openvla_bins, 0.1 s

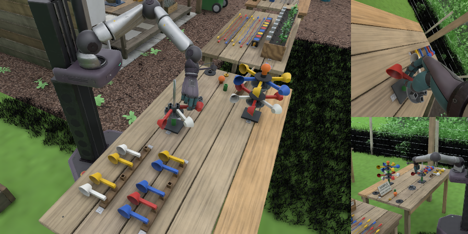R 68 -51 1114, -16 75 64, 5 66 -75, 12, tips 15 32 124, 24 59 126, 6 60 125, -10 42 56, -22 41 51. Base. Camera 827, 2 -75 -66

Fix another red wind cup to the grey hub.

129 123 124 128 128 128 71 128 127 128 128 130 128 128 130 128 128 127 131 128 128 129 128 128 128
